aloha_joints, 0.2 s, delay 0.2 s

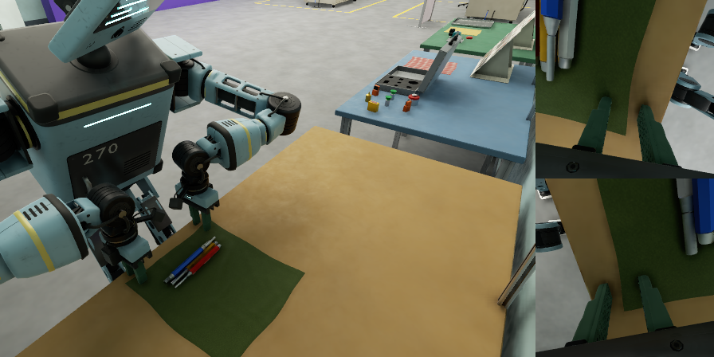R joints 102 42 -92 131 72 -88 -6, 356 -146 813, 1 0 -100, 100 10 1, 30. L joints 105 26 -96 127 73 -88 17, 339 64 813, 1 0 -100, -100 -9 -1, 30. Torso joints 385. Base. Camera 915 -318 1438, -54 61 -58, 76 66 -1
[1.834, 0.455, -1.670, 2.210, 1.273, -1.534, 0.294, 0.27, 1.788, 0.733, -1.613, 2.292, 1.248, -1.539, -0.097, 0.28, 0.385, 0.000, 0.000, 0.000]

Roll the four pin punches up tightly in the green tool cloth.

[1.830, 0.457, -1.670, 2.200, 1.281, -1.530, 0.283, 0.12, 1.785, 0.733, -1.614, 2.280, 1.255, -1.533, -0.109, 0.12, 0.384, 0.000, 0.000, 0.000]
